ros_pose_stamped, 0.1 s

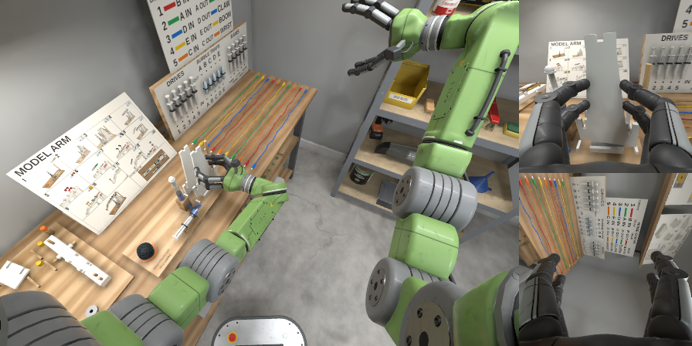R 697 -249 511, 67 66 -34, 15 33 93, 126, tips 18 -74 147, 18 74 147, -18 74 147, -18 -74 147. L 591 168 162, 43 90 0, 90 -43 -6, 41, tips 19 27 146, 18 -30 146, -18 -32 146, -18 35 146. Base. Head -2 53. Camera 109 -4 769, 60 -2 -80, -3 -100 0
right_pose: {position: {x: 0.6971, y: -0.2487, z: 0.5114}, orientation: {x: 0.265, y: 0.774, z: 0.514, w: 0.256}}
right_gripper: {position: 0.1261}
right_thumb: {thumb_x: 0.0184, thumb_y: -0.0739, thumb_z: 0.1466}
right_index: {index_x: 0.0184, index_y: 0.0739, index_z: 0.1466}
right_middle: {middle_x: -0.0184, middle_y: 0.0738, middle_z: 0.1467}
right_ring: {ring_x: -0.0184, ring_y: -0.0738, ring_z: 0.1467}
left_pose: {position: {x: 0.5906, y: 0.1676, z: 0.1616}, orientation: {x: -0.608, y: -0.358, z: -0.587, w: 0.396}}
left_gripper: {position: 0.0414}
left_thumb: {thumb_x: 0.0185, thumb_y: 0.0272, thumb_z: 0.1460}
left_index: {index_x: 0.0184, index_y: -0.0303, index_z: 0.1463}
left_middle: {middle_x: -0.0184, middle_y: -0.0321, middle_z: 0.1463}
left_ring: {ring_x: -0.0184, ring_y: 0.0351, ring_z: 0.1463}
base: {forward: 0.0000, left: 0.0000, turn_left: 0.000}
head: {pan: -0.027, tilt: 0.928}

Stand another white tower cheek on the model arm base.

right_pose: {position: {x: 0.6971, y: -0.2489, z: 0.5113}, orientation: {x: 0.265, y: 0.774, z: 0.515, w: 0.255}}
right_thumb: {thumb_x: 0.0184, thumb_y: -0.0738, thumb_z: 0.1467}
right_index: {index_x: 0.0184, index_y: 0.0736, index_z: 0.1467}
right_middle: {middle_x: -0.0184, middle_y: 0.0736, middle_z: 0.1467}
right_ring: {ring_x: -0.0184, ring_y: -0.0736, ring_z: 0.1467}
left_pose: {position: {x: 0.5924, y: 0.1676, z: 0.1591}, orientation: {x: -0.605, y: -0.357, z: -0.580, w: 0.413}}
left_gripper: {position: 0.0264}
left_thumb: {thumb_x: 0.0185, thumb_y: 0.0142, thumb_z: 0.1430}
left_index: {index_x: 0.0184, index_y: -0.0083, index_z: 0.1393}
left_middle: {middle_x: -0.0184, middle_y: -0.0101, middle_z: 0.1403}
left_ring: {ring_x: -0.0184, ring_y: 0.0131, ring_z: 0.1413}
